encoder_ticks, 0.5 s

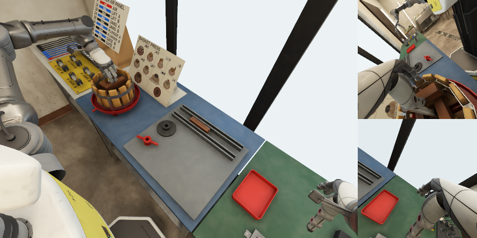R joints 69 95 -53 112 -96 67 -141, 558 -359 305, 0 0 -100, 100 0 0, 104, tips 9 -10 133, 25 112 135, 7 113 135, -11 113 131. L joints 83 102 -96 80 152 -79 -102, 482 599 211, 9 -7 -99, -12 99 -8, 44, tips 14 -20 134, 25 -81 135, 7 -81 135, -11 -43 71. Torso joints 748. Base. Camera 211 -175 782, 47 44 -77, 71 -70 3
2828,3127,1446,3320,952,2812,446,104,9,-10,133,25,112,135,7,113,135,-11,113,131,2995,3203,952,2955,3775,1149,892,44,14,-20,134,25,-81,135,7,-81,135,-11,-43,71,748,0,0,2048

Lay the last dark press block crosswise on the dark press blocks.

2828,3126,1446,3318,952,2812,445,104,9,-10,133,25,112,135,7,113,135,-11,113,131,3037,3224,1002,3045,3742,1233,1101,44,13,-21,134,25,-81,135,6,-81,135,-11,-43,71,747,0,0,2048
